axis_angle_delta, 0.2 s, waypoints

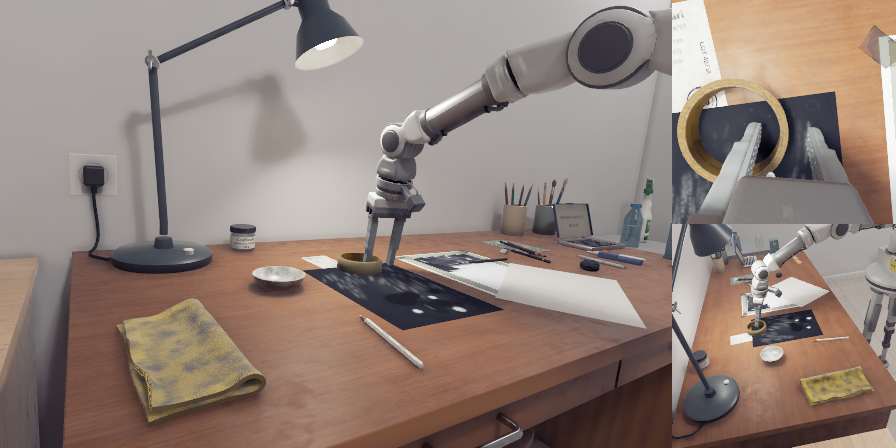R 744 117 19, 22 -5 -97, -22 -97 0, 40. Camera 88 635 220, 84 -52 -16, -52 -85 7

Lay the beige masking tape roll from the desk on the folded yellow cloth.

position: 0.0 0.0 0.0; gripper: 0.0
